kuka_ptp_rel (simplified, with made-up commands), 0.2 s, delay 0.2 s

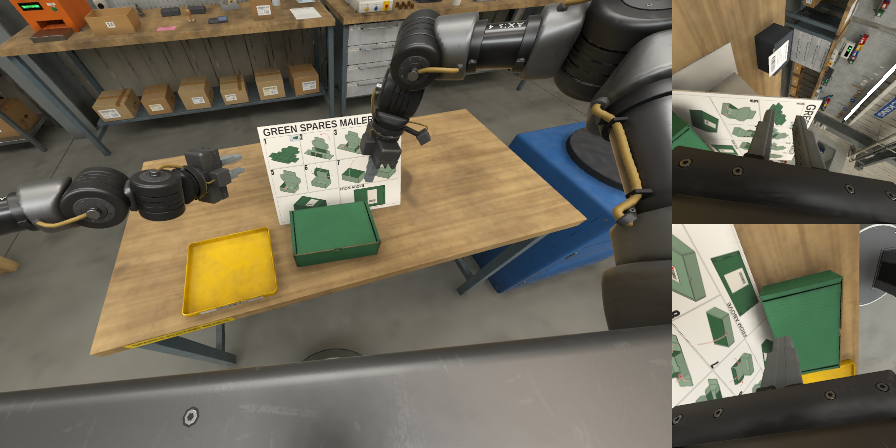R joints 108 21 -110 92 -66 20 68, 559 -131 216, -2 17 -99, -100 -10 0, 0. L joints 81 56 -98 124 -10 -44 12, 605 200 243, 83 -40 -40, 41 -5 91, 22. Torso joints 797. Base. Head -5 55. Camera 122 -6 642, 57 -5 -82, -9 -100 0

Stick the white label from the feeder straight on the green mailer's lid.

R: PTP_REL {A1 -0.02, A2 0.16, A3 0.02, A4 0.22, A5 0.05, A6 -0.12, A7 0.05}
L: PTP_REL {A1 -2.35, A2 -5.03, A3 -0.83, A4 -14.45, A5 9.92, A6 15.58, A7 -4.78}
L: GRIP(33.4)
